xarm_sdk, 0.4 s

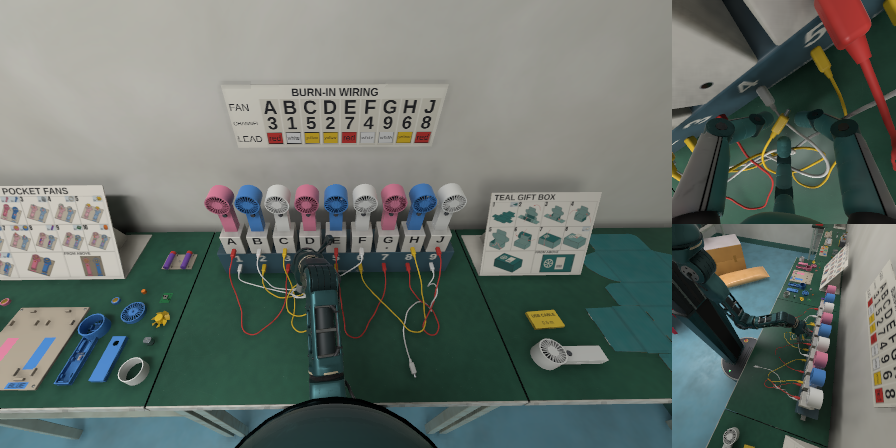R 561 73 63, 32 3 -95, -84 -45 -30, 30, tips 0 -23 152, 20 12 153, -20 11 152. Base. Head 0 46. Camera 111 0 757, 70 0 -72, 0 -100 0
arm.set_servo_cartesian([561.4, 72.7, 62.5, -162.3, -7.0, -63.8])
arm.set_gripper_position(170)
arm.move_thumb(0.0, -23.1, 152.2)
arm.move_index(20.2, 11.6, 152.6)
arm.move_middle(-19.8, 11.4, 152.5)
base.move(0.0, 0.0, 0.0)
head.move(0.1, 45.7)

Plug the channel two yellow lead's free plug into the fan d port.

arm.set_servo_cartesian([562.9, 72.6, 59.0, -162.3, -7.1, -63.8])
arm.set_gripper_position(149)
arm.move_thumb(0.0, -21.1, 152.2)
arm.move_index(17.2, 9.7, 152.6)
arm.move_middle(-17.7, 10.4, 152.5)
